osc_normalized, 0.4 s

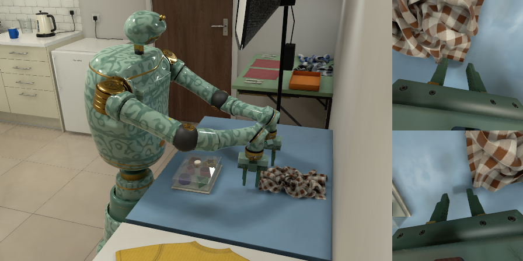R 556 -77 817, -6 0 -100, 99 16 -6, 38. L 591 100 818, 2 0 -100, -100 -1 -2, 39. Base. Camera 776 -1326 1638, -30 85 -43, 95 32 -2

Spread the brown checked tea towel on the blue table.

[0.034, 0.002, -0.018, 0.000, 0.000, 0.000, 0.32, 0.021, -0.008, -0.019, 0.000, 0.000, 0.000, 0.30, 0.000, 0.000, 0.000]
